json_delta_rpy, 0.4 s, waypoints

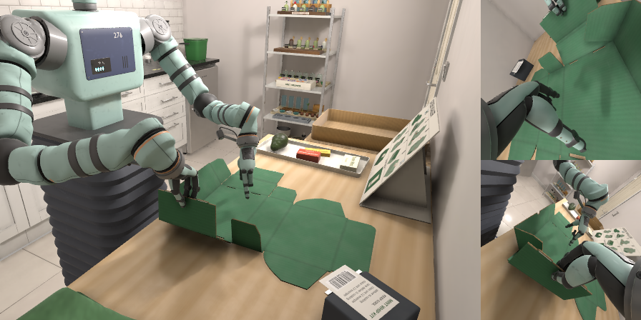R 458 -196 129, 0 0 -100, 11 99 0, 0, tips 12 33 103, 17 42 104, 4 44 105. L 488 51 59, -4 6 -100, -59 81 7, 60, tips 13 11 103, 13 -88 104, 5 -36 64. Base. Camera 855 -722 528, -40 82 -41, 89 45 2

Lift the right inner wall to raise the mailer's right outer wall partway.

{"right": {"position": {"x": 0.9, "y": -5.1, "z": 0.7}, "rotation": {"roll": 0.0, "pitch": 0.1, "yaw": -0.1}, "grip": 0.01, "thumb": {"thumb_x": -0.2, "thumb_y": -2.5, "thumb_z": 0.6}, "index": {"index_x": 0.8, "index_y": 2.4, "index_z": 0.3}, "middle": {"middle_x": 0.0, "middle_y": 2.4, "middle_z": 0.3}}, "left": {"position": {"x": 40.7, "y": 63.3, "z": 0.8}, "rotation": {"roll": -6.3, "pitch": -4.5, "yaw": -2.6}, "grip": 0.44, "thumb": {"thumb_x": 0.1, "thumb_y": -19.1, "thumb_z": -11.7}, "index": {"index_x": -0.8, "index_y": 16.1, "index_z": -9.3}, "middle": {"middle_x": 0.1, "middle_y": -0.1, "middle_z": -1.9}}}
